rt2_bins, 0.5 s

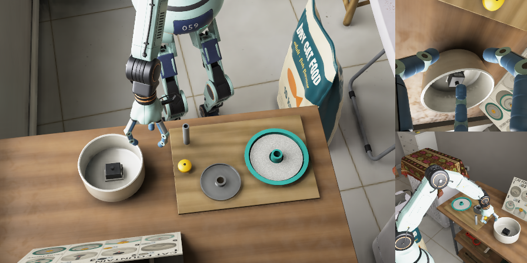R 478 -302 124, 24 -11 -96, 86 -44 26, 68, tips 0 -42 146, 36 21 146, -36 21 146. Base. Camera 1322 -460 1622, -47 17 -87, 37 93 -1

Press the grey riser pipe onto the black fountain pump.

0 117 205 141 135 104 93 133 128 128 128 128 128 128 128 128 128 128 128 128
